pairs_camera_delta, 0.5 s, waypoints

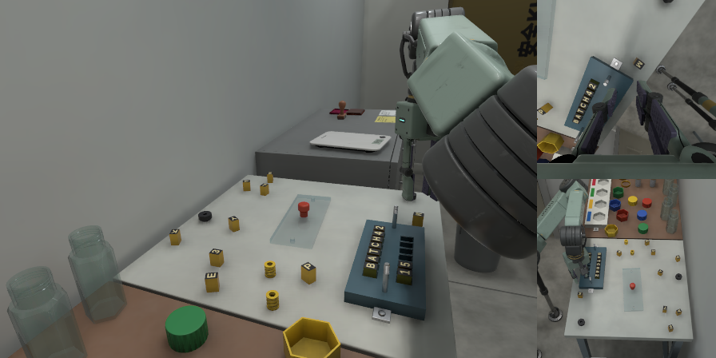R 263 16 577, 6 95 32, 99 -9 9, 32. Base. Camera 332, -5 -93 -36

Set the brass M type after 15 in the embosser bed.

position x=+17 y=+27 z=+40 rotation rx=+4.4 ry=+32.0 rz=+11.9 | base forward=+0 left=+0 turn_left=+0.0
